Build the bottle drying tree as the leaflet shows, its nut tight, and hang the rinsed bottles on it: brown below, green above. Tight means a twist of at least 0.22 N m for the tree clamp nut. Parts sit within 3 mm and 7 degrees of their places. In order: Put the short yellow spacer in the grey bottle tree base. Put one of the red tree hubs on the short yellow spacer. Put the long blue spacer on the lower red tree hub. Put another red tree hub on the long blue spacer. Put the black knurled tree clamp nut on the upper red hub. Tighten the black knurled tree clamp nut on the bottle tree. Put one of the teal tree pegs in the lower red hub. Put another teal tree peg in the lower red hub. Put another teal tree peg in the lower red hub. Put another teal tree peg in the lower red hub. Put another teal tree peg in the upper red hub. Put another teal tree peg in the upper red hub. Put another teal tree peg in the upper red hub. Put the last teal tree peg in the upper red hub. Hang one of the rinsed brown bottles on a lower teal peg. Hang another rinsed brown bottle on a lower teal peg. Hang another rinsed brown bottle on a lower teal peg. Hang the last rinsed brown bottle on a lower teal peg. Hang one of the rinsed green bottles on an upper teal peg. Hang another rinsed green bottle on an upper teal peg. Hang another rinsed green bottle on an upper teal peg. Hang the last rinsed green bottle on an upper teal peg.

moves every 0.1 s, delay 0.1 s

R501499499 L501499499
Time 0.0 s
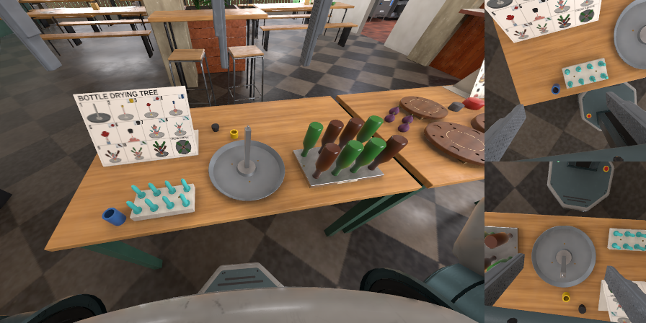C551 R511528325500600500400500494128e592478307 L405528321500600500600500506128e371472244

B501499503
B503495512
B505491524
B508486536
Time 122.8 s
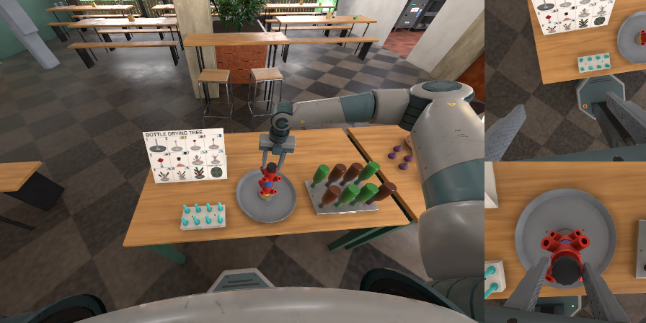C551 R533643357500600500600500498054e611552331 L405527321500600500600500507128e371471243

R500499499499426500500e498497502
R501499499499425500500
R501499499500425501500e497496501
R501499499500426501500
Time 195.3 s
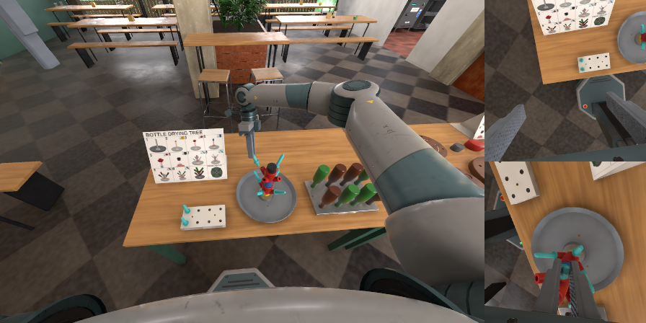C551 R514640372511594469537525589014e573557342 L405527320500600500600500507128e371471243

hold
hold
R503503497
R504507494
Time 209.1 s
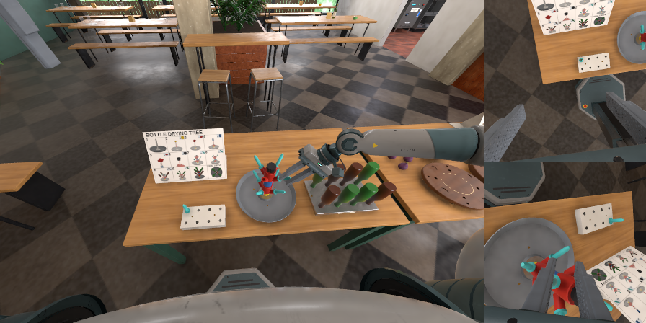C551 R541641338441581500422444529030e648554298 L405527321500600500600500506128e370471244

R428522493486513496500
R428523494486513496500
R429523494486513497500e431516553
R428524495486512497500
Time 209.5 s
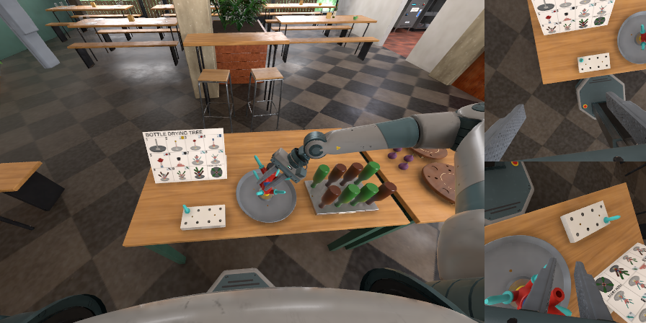C551 R519648336444583494425453547030e630556317 L405527321500600500600500507128e371471243

R428524495487512497506
R428524495487512497500
R429524495487512497500e429525529
R429524496487513497500e428526524
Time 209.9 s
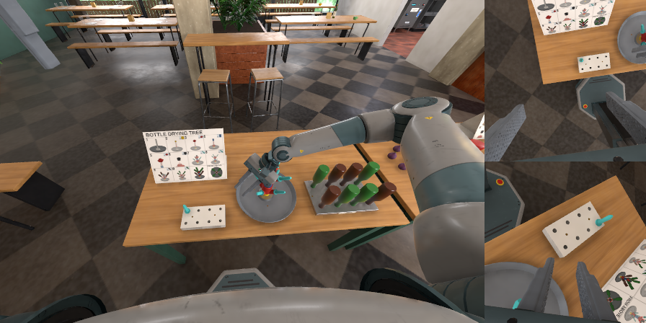C551 R496656335446584488431465563036e608563332 L405527321500600500600500506128e371471243

R429524496487513497500e428526519
R429524496486513497500e429530513
R429523496487512497500e429530508
R429524496487512497500e429532503
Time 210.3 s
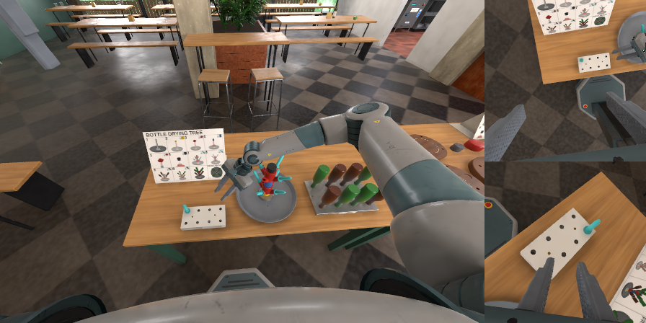C551 R473664334447583483440478577036e585571339 L405527321500600500600500506128e371471243

R431523496487512498500e432533498
R437521497488511498500e437531494
R446518497490510498500
R459513498493507499500
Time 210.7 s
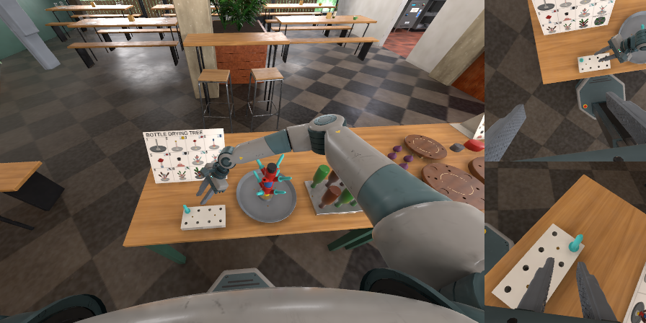C551 R451672333448582476450493586036e563582339 L405527321500600500600500507128e371471243

R472509498495505499500
hold
R494501499499502500500
hold
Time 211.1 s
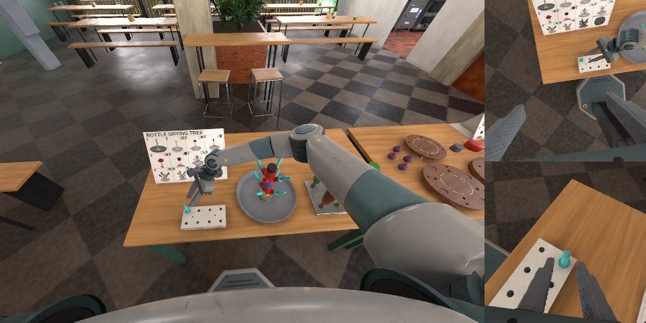C551 R439676333447581474455500589036e552587337 L405527321500600500600500506128e371471243

hold
hold
hold
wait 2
R502499499
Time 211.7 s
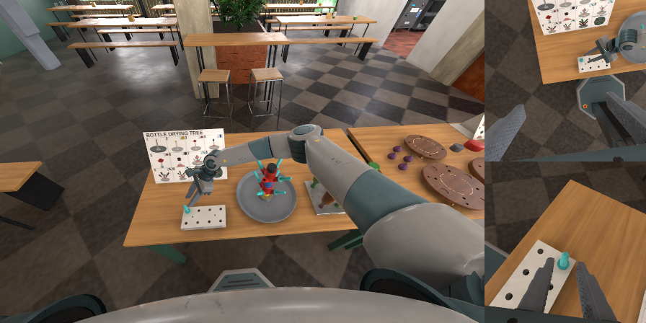C551 R439676333447581474456500590036e551587337 L405527321500600500600500507128e371471243

hold
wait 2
R499502498
R496506497
R491514494
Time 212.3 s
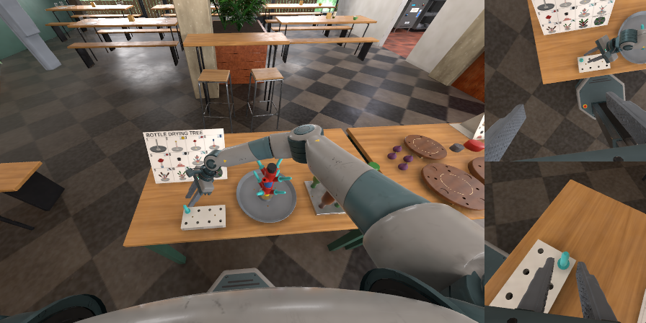C551 R439677333447581474456500590036e551587337 L405527321500600500600500507128e371471243

R486521492
R484525490
R484525490
R487520492
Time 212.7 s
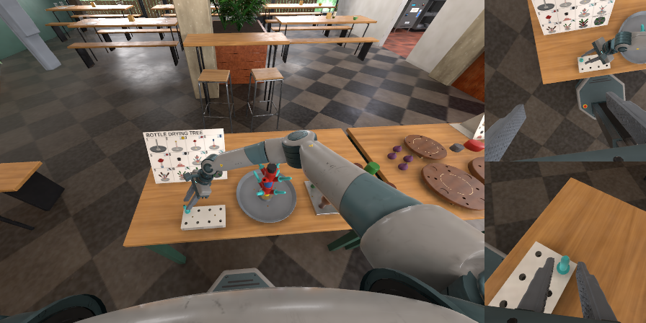C551 R435683331447581474456500590036e547592335 L405527321500600500600500507128e371471243

R491514494
R496507496
R499503497
hold
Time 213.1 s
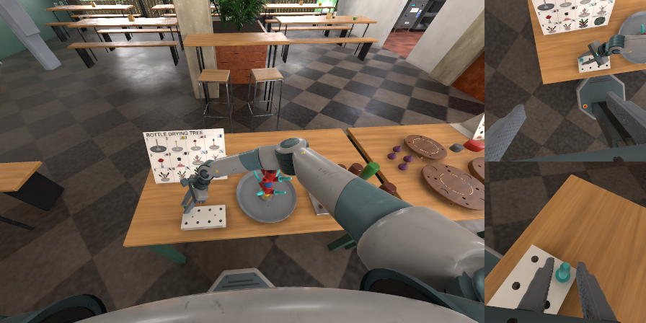C551 R431688329447581474456500590036e542597332 L405527321500600500600500507128e371471243

hold
R501499499500500500464
hold
hold
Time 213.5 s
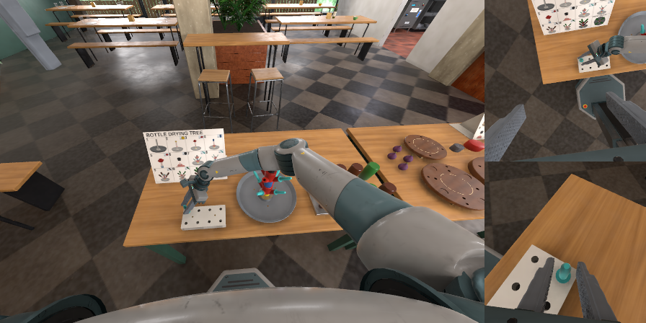C551 R431689329447581474456500590034e542597332 L405527321500600500600500506128e371471243

hold
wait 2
R501492499
R501485499
R502476500
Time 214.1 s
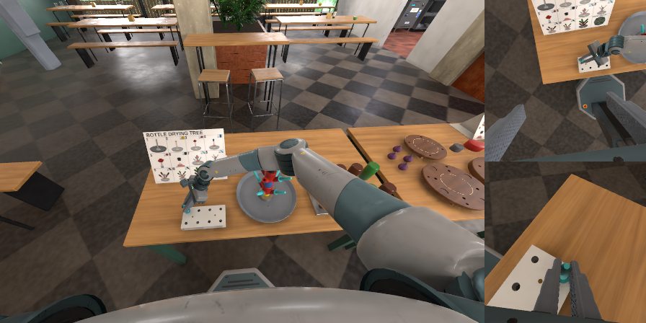C551 R431688329447581474456500590014e542597332 L405527321500600500600500507128e371471243

R505470499501499500500
R516466500502498498500
R530466501504496495500
R547466504506494492500e524451519
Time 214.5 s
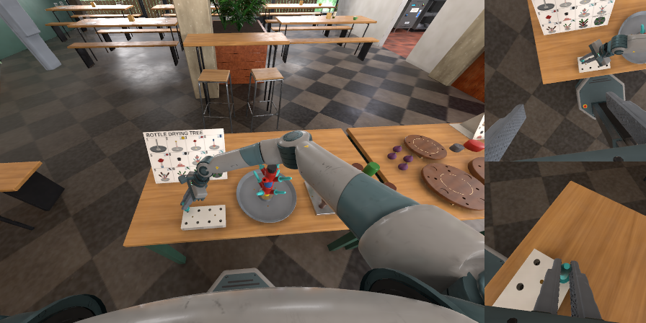C551 R432680329448581475456499590014e545590335 L405527321500600500600500507128e371471243

R559465505508492489500e528446518
R567465506509492487500e532442516
R571466505509491486500e533444512
R573468506510491486500e531443509
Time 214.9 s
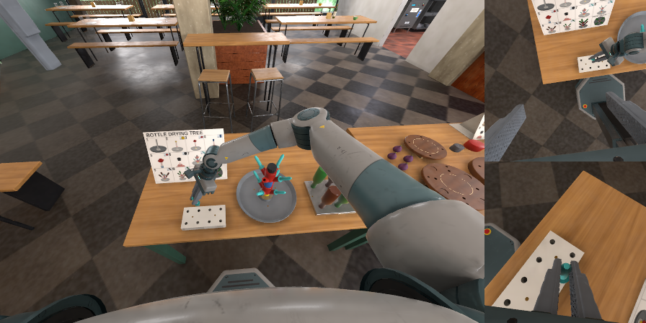C551 R448670331458588478449497586014e554573341 L405527321500600500600500506128e371471243

R574468506510491486500
R575469507510490486500
R575469507509491486500
R575469507510490486500e531450496
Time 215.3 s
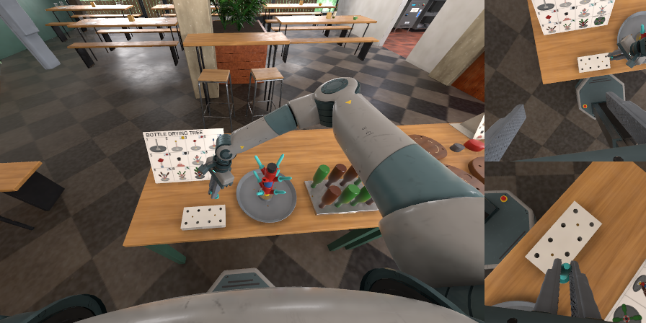C551 R471659333473595486441495580014e565555343 L405527321500600500600500507128e371471243

R575469507510491486500e529452494
R574469507510491485500e529452492
R573470507510491485500e529455490
R567473506509492487500e526461489
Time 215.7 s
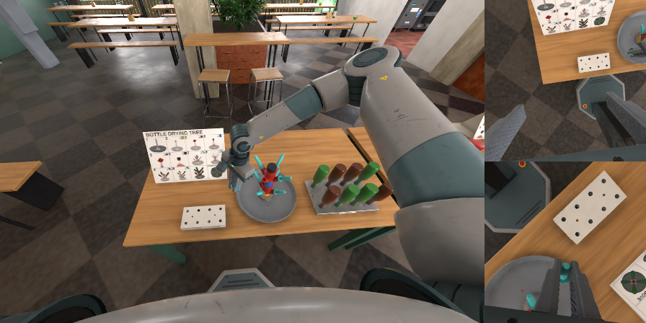C551 R494650336488599494432496574014e575539342 L405527321500600500600500506128e371471243

R559477505508493488500
R544482504506494491500
R531487503504496493500
R518492502
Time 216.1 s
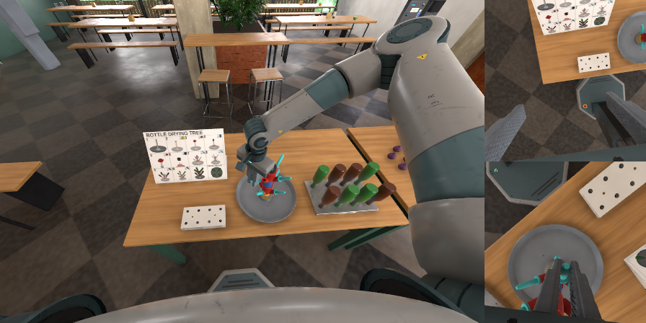C551 R513642338501600503426499567014e583528338 L405527321500600500600500506128e371471243

hold
hold
hold
hold
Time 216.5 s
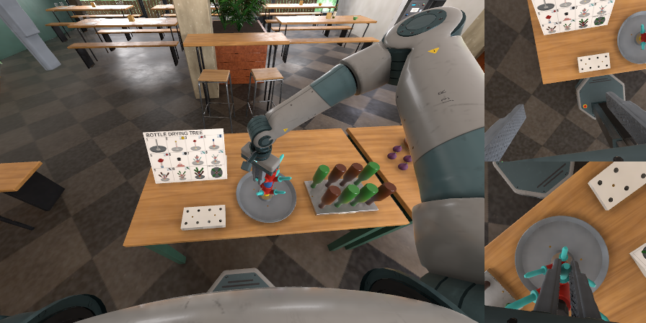C551 R518640338505600505425500566014e585526337 L405527321500600500600500507128e371471243

R503503501
R504507503
R506510504
R506511505
R507512507e511516501
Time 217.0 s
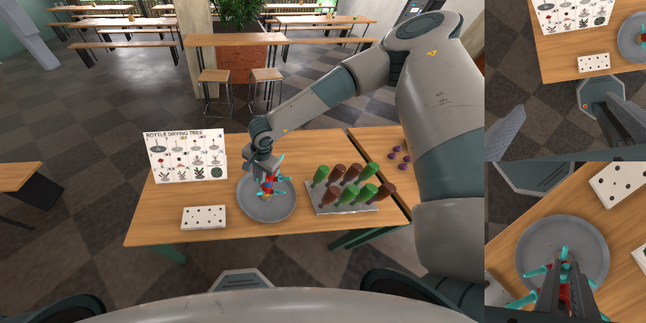C551 R518642339505600505425500566014e586527338 L405527321500600500600500506128e371471243

R508513508e516523501
R509513507e515524501
R508511506
R506507504
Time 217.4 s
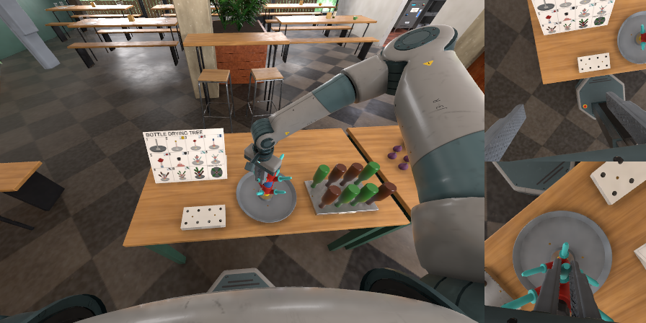C551 R521646342505600505425500566014e589532338 L405527321500600500600500507128e371471243

hold
R502501500501500500500
hold
hold
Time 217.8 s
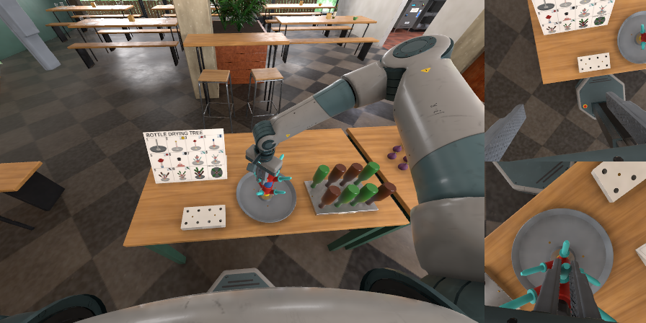C551 R522648343504600505425500566014e591535338 L405527321500600500600500506128e371471243

hold
R502501500500500500516
R502500500
R502499500
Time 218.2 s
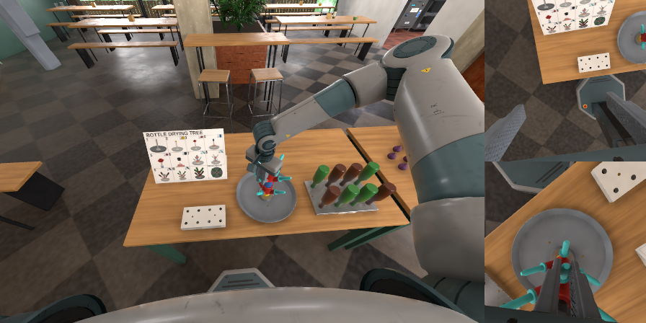C551 R522648343504600505425500566021e591535338 L405527321500600500600500507128e371471243

R501496499
R500491498
R500485498
R500474497
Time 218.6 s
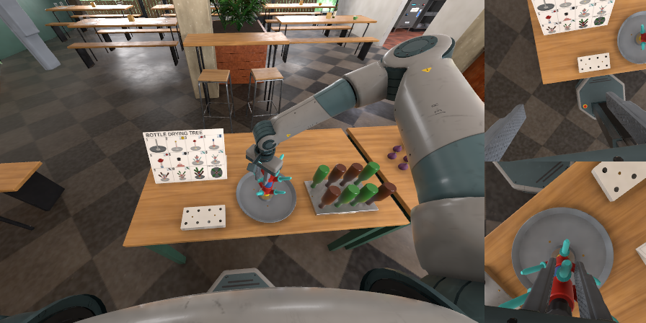C551 R522647343504600505425500566030e591534337 L405527321500600500600500506128e371471243

R502464497499500501500
R512458497498501503500e523475486
R525458497496502505500e542476478
R542461496494503507500
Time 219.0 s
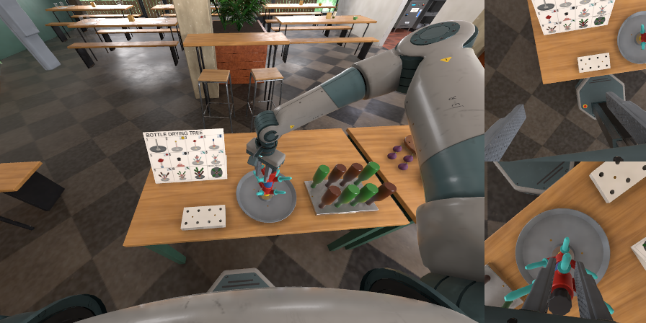C551 R522638342503600505425499566030e594528335 L405527321500600500600500506128e371471243

R555465496492504510540
R564470496491505511540
R568477496490506512540e585511445
R570487496490506512510e577519443
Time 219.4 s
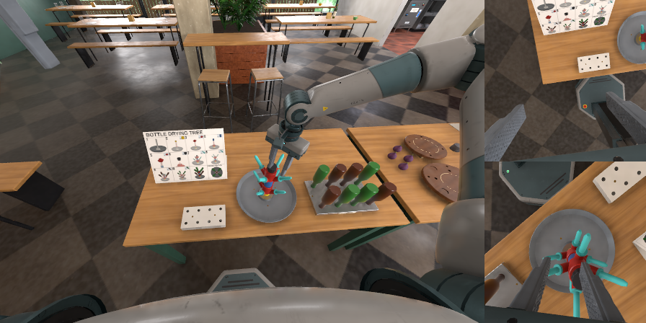C551 R537626342494600498428497569062e617524323 L405527321500600500600500507128e371471243

R570498497489506512500e568525444
R569509497489506512500e558532447
R568518497489506512500e548532451
R567526497489505511500
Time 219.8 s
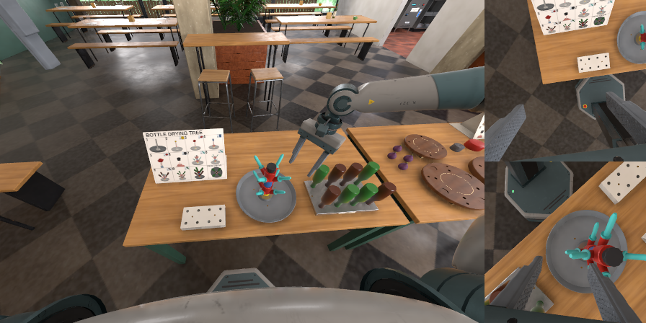C551 R559624341480597487433496574072e640531305 L405527321500600500600500507128e370471243

R565531497490505510500
R563535497490505510500
R561537497491505510500
R560539497491505509500
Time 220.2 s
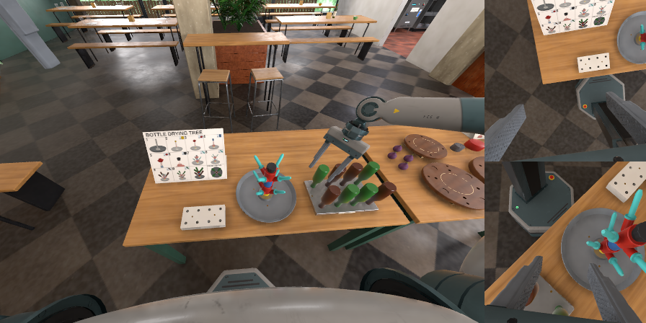C551 R580633340467592478438497578072e651542292 L405527321500600500600500507128e370471243

R557540497491504509500e504523495
R552538498492504507500
R544534498493503506500
R532526499495503504500
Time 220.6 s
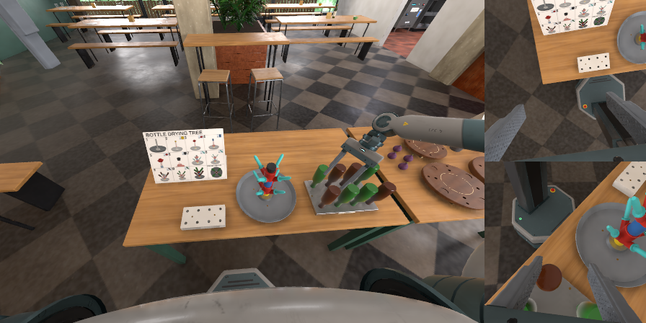C551 R598646340455584470442499582072e654550288 L405527321500600500600500506128e370471243

R521518498497502503500
R512509499
hold
hold
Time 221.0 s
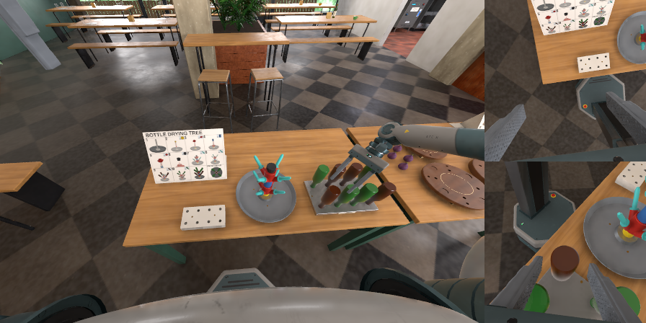C551 R607653339451581467445500583072e653555289 L405527321500600500600500507128e370471243

hold
R499499499
hold
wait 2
R498499498
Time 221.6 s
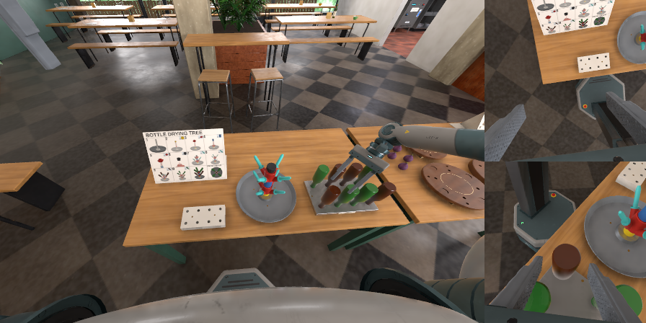C551 R608654340451581468445500583072e653555289 L405527321500600500600500507128e370471243

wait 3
R499499499
hold
hold
R497502498
R495507497
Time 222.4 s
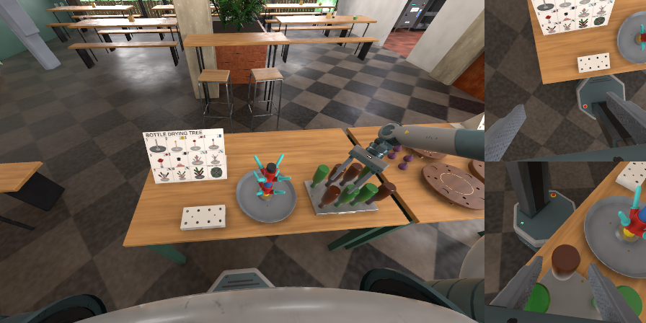C551 R608654339451581468445500583072e653555289 L405527321500600500600500507128e370471243

R491516494
R487523491
R485527489
R484527489
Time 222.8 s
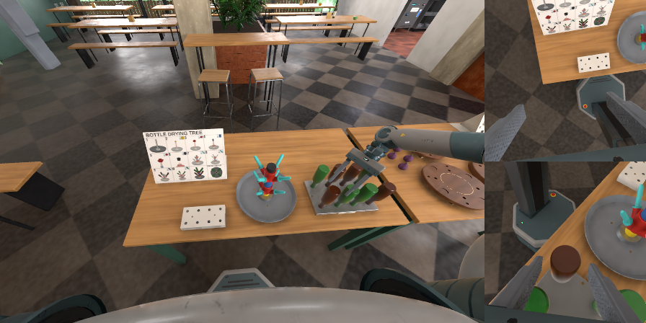C551 R605658338451581467445500583072e652557290 L405527321500600500600500507128e370471243

R487521491e497513503
R490515493
hold
hold
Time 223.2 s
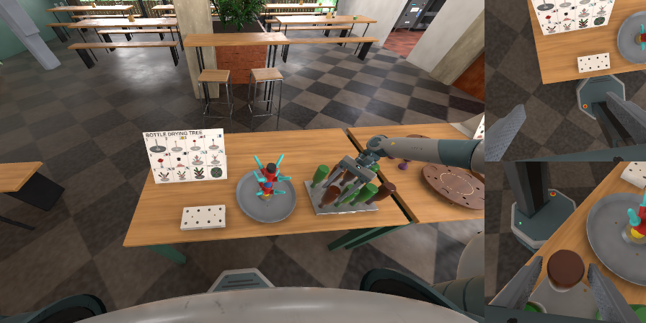C551 R601666335451581467445500583072e652561291 L405527321500600500600500506128e370471243

hold
hold
R499499499500500500466
hold
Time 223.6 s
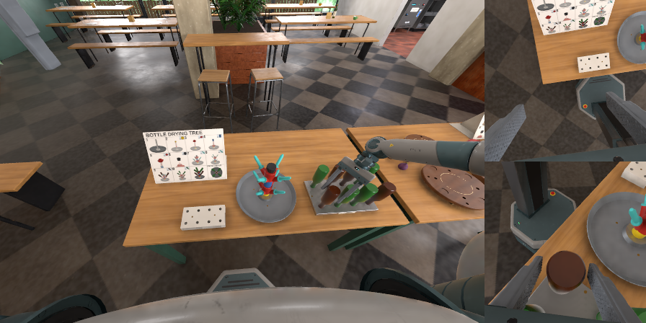C551 R601667335451581468445500583072e652561291 L405527321500600500600500506128e370471243

hold
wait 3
R500493499
R500485499
R500471499
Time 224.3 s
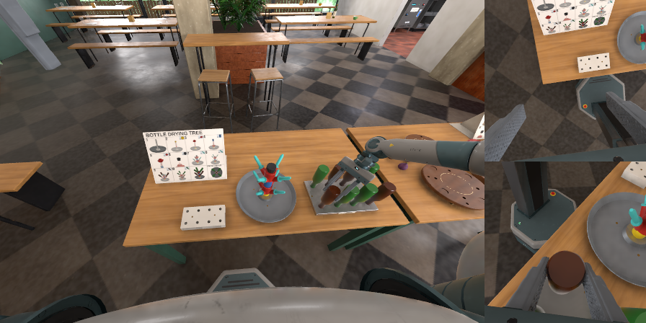C551 R601666335451581467445500583051e652561291 L405527321500600500600500507128e370471243

R499458499
R500447499
R499441499
R499440499e508480486
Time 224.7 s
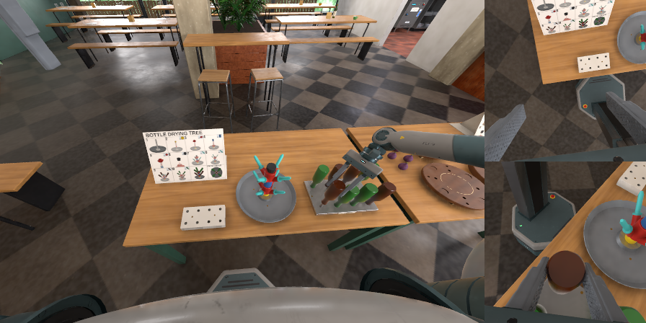C551 R601653335451581468445500583051e654557286 L405527321500600500600500507128e370471243

R498442500499500500500e506481489 Le500499503
R494449505499501499500e501483497
R487459512499503497500e496487508
R475470525498506494500e488486522
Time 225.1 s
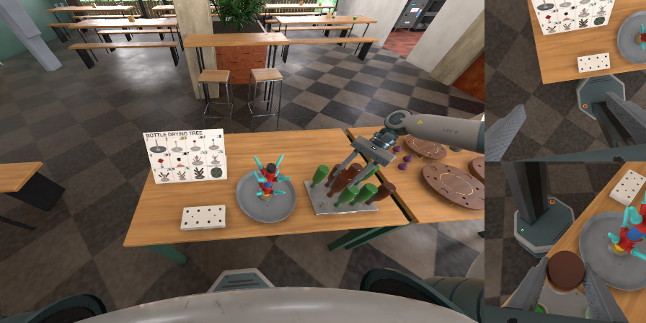C551 R600636336451581468445501584051e657551282 L405527321500600500600500507128e370471244

R463478537498510492500e479487538
R454486546498512490500e470486550
R450492551498513489500e464486554
R449497552498514488500e458488557
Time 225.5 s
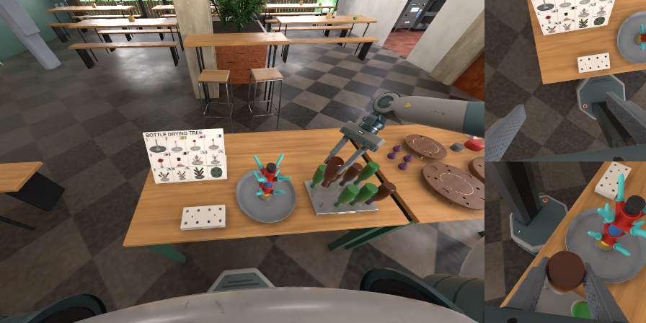C551 R589629348456585470454507589051e652547291 L405527321500600500600500506128e370471244

R449499552498514488500e453488557
R449501551498514488500e449490555
R449502551499514488500e444492555
R448503550499515488500e440492552
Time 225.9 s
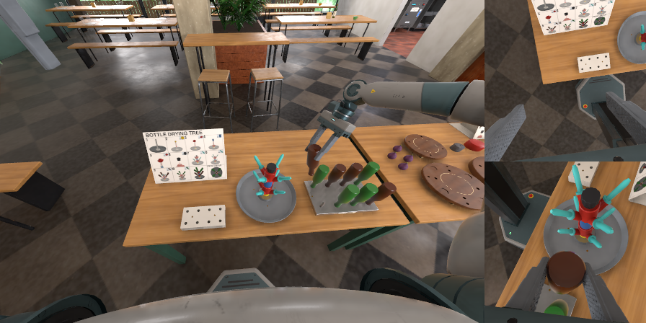C551 R573629365463589473470516594051e638542309 L405527321500600500600500506128e370471243

R447504549499515488500
R445504547499516487500
R443504544500517487500
R441504540500518486500
